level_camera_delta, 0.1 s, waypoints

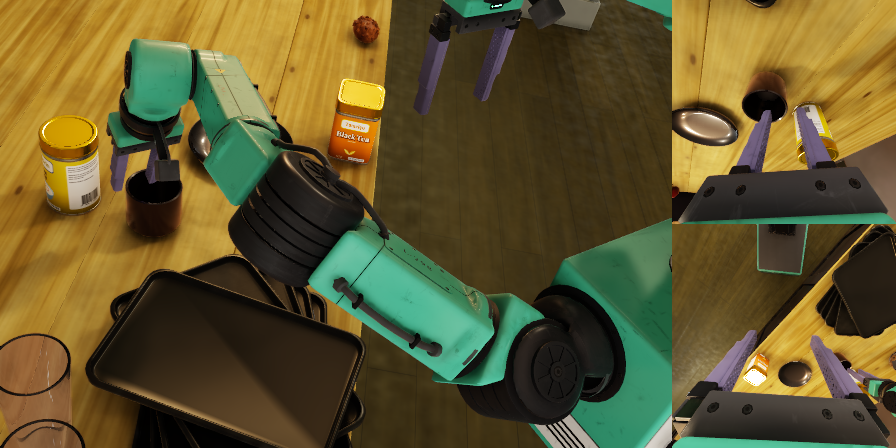R 221 486 770, 0 100 0, -86 0 -52, 80. L -157 699 797, -17 94 29, -86 0 -52, 36. Camera 1729, 11 68 73, 99 -16 0

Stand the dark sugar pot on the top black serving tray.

R500500500500500500500 L498520504500500500500
